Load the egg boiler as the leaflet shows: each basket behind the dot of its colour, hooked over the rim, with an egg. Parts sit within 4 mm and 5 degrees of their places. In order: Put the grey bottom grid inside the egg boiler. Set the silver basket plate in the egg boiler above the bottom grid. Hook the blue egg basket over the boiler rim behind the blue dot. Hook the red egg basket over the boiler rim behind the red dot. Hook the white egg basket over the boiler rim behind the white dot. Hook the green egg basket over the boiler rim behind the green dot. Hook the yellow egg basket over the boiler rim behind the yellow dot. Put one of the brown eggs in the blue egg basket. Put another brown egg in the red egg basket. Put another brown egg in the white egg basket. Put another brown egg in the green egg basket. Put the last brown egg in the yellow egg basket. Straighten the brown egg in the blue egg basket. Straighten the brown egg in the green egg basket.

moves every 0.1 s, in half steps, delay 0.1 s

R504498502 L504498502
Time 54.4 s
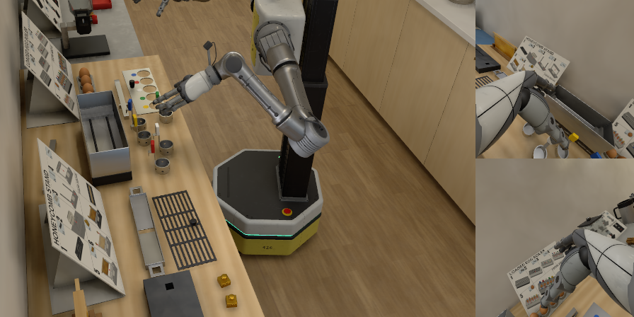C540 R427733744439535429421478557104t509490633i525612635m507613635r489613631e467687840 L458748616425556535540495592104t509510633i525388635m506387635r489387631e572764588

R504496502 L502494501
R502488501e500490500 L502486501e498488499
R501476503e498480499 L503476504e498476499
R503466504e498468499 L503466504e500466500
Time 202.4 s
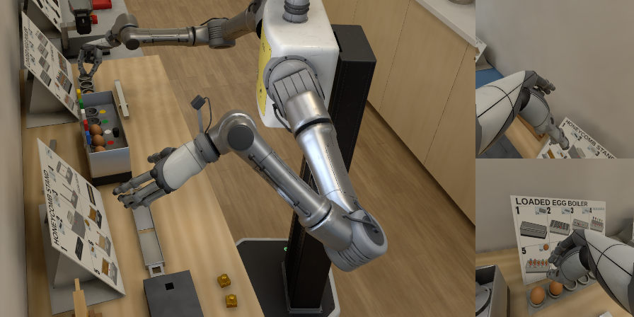C540 R376779689478588459406493533020t516532635i526569635m507569635r489544572e498740708 L458694460424556534538495593104t509510633i525388635m506387635r489387631e572711435

R493580526498484501500t498489499i500511500m500511500
R497568512499488503500t498490499i500510500m500509500
R500546504t499494500i500506500
R503524501
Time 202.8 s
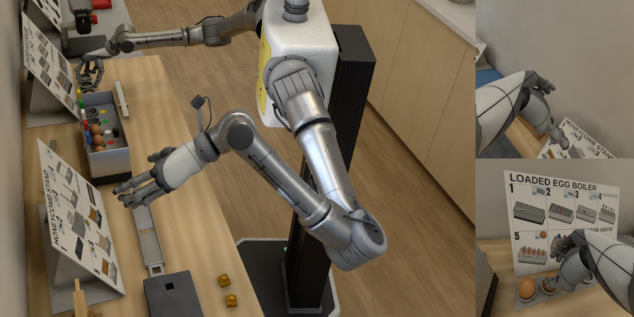C540 R374795694482588456403492523049t513518634i526583635m507583635r489544572e495740706 L458694460424556534538495593104t509510633i525388635m506387635r489387631e572711435

hold
R503502501
hold
hold
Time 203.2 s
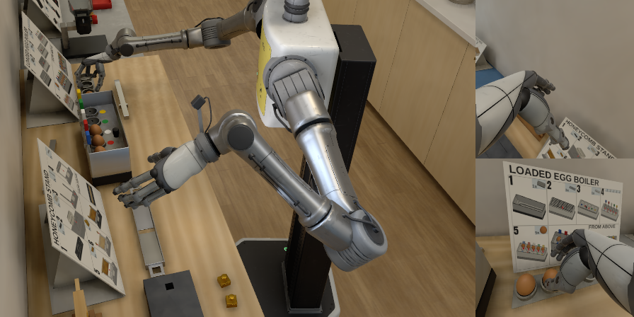C540 R374796694482588456403492524050t513518634i526584635m507584635r489544572e495740705 L458694460424556534538495593104t509510633i525388635m506387635r489387631e572711435

hold
R502508499t501503500i500499500
R502520499t501506500i500496500m500496500
R500528500499500498500t501507500i500495500m500495500
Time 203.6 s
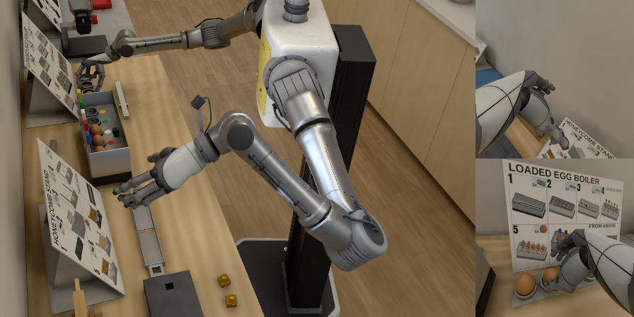C540 R374799693482588456403492524046t514521634i526583636m507583635r489544572e494741705 L458694460424556534538495593104t509510633i525388635m506387635r489387631e572711435

R500528500t501505500i500495500m500495500
R500526500500500500500t501504500i500495500m500495500
R503522501t501504500i500495500m500495500
R503512501t501504500i500495500m500495500
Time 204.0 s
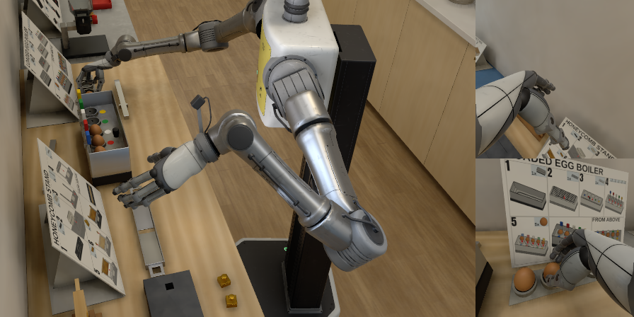C540 R373804693483588456403493523033t515526634i526576636m507576635r489544572e493742702 L458694460424556534538495593104t509510633i525388635m506387635r489387631e572711435

R503504501t500499500i500495500m500499500
Ri500495500m500501500
Ri500495500
R503502501t500503500i500499500m500498500
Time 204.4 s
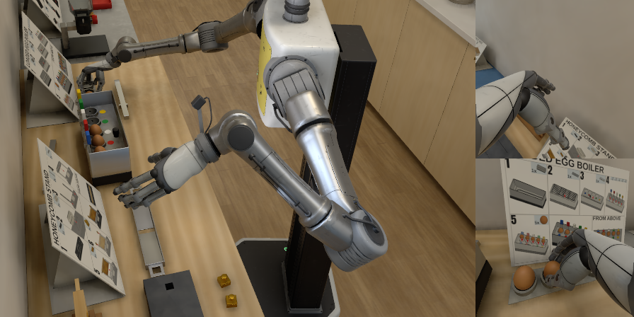C540 R373805693482588456403492524032t514525634i526570636m507576635r489544572e492742702 L458694460424556534538495593104t509510633i525388635m506387635r489387631e572711435

Rt501509498i499498499m500496499r500500498
Rt501514497i499496498m500494498r500500497
Rt501514497i499494498m500493498r500500497
R503498501t501513497i499493498r500500497
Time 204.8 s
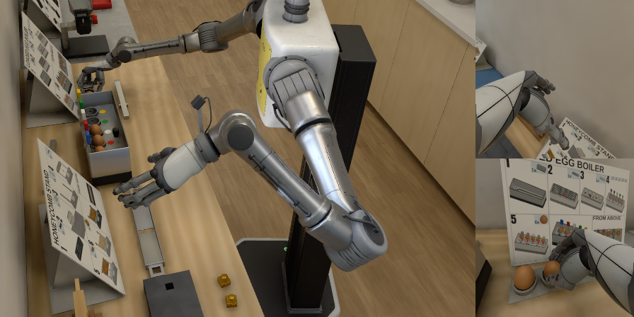C540 R374805693482588456403492524029t515527634i526571635m507576635r489544569e492742702 L458694460424556534538495593104t509510633i525388635m506387635r489387631e572711435

R503494501t501513497r500500497
R501480502t501513497m499493498r500500497
R502462499t501513497r500501497
R504428494500502500500t501513497r500501497
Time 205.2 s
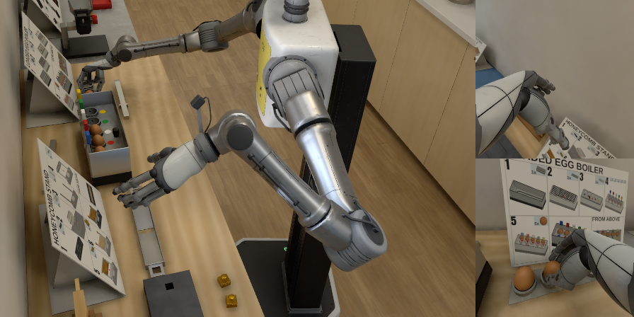C540 R374801693483588456403493524029t515527634i526570635m507575635r489544565e493741703 L458694460424556534538495593104t509510633i525388635m506387635r489387631e572711435

R508398485500508500500t501513497r500501497
R516382463502516499500t501513497r500501497
R527388438502524499500t501513497
R536404414502528499500t501513497r500501498
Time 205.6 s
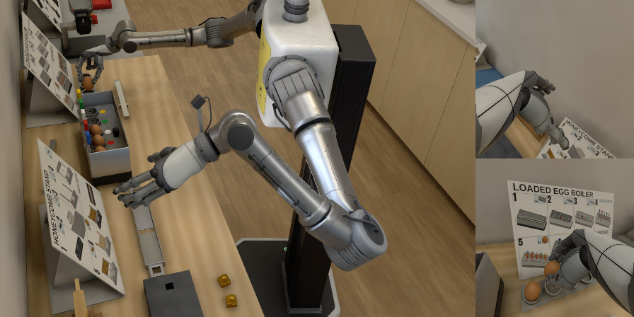C540 R377777685477589460407492536029t515528634i526570635m506575635r489545561e500742707 L458694460424556534538495593104t509510633i525388635m506387635r489387631e572711435

R540420396502528499500t501513497r500501499
R544436385502528499500t500513497
R546444380500526500500t500513497
R547452377500526500500t500513497
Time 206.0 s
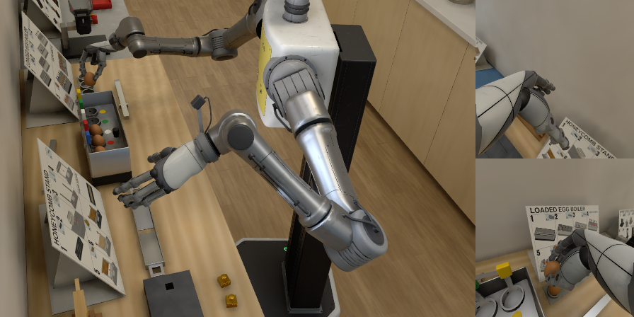C540 R385766665470589466415492552029t515528634i526570635m506575635r489546560e501752698 L458694460424556534537495593104t509510633i525388635m506387635r489387631e572711435

R546458375501526497500t500513497e466538421
R542484375503530496500t500513497e461538406
R531518380503534496500t500513497e465538392
R513560409501530497500t500513497e483536406
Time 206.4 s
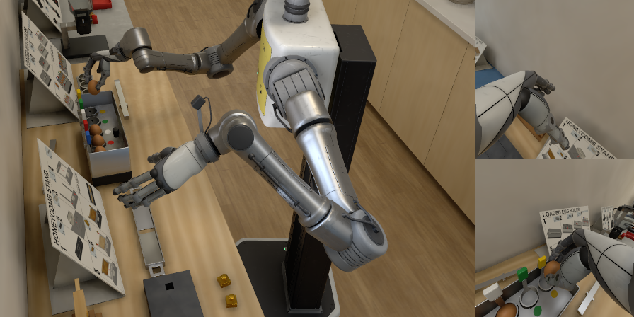C540 R393764638464590475431492571029t515528634i526570635m506575635r489546560e495760679 L458694460424556534537495593104t509510633i525388635m506387635r489387631e572711435

R497584444501520497500t500513497e500528436
R492578475t500513497
R494552492t500513497
R498526501t500513497
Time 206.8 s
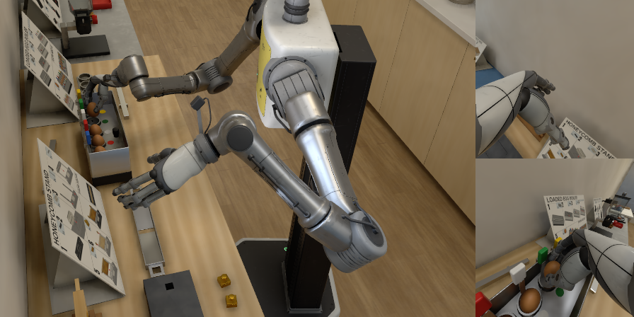C540 R391778633463590478435492576029t515528634i526570635m506575635r489546560e496764671 L458694460424556534538495593104t509510633i525388635m506387635r489387631e572711434

R501510502t500513497
Rt500513497
Rt500513497
Rt500513497
